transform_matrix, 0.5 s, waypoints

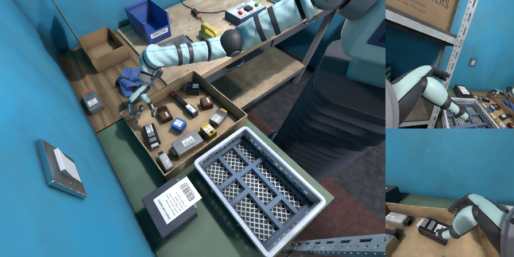R 515 -619 991, 39 52 -77, 80 -60 0, 32, tips 13 9 105, 13 71 106, 5 37 62. L 489 72 1205, -17 -91 -37, -95 25 -18, 81, tips 13 10 103, 18 -89 104, 3 -89 105. Base. Camera 740 -234 1525, -42 -33 -84, -52 85 -7
right matrix: 0.463 0.798 0.386 0.515 0.609 -0.602 0.515 -0.619 0.644 -0.004 -0.765 0.991; gripper: 0.032; thumb: 0.013 0.009 0.105; index: 0.013 0.071 0.106; middle: 0.005 0.037 0.062
left matrix: -0.256 -0.952 -0.168 0.489 -0.319 0.247 -0.915 0.072 0.913 -0.180 -0.367 1.205; gripper: 0.081; thumb: 0.013 0.010 0.103; index: 0.018 -0.089 0.104; middle: 0.003 -0.089 0.105
base: 0.000 0.000 0.000

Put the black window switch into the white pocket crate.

right matrix: 0.460 0.799 0.388 0.536 0.614 -0.602 0.510 -0.593 0.641 0.004 -0.768 0.942; gripper: 0.037; thumb: 0.013 0.005 0.105; index: 0.013 0.073 0.106
left matrix: -0.255 -0.952 -0.168 0.489 -0.319 0.247 -0.915 0.072 0.913 -0.180 -0.366 1.205
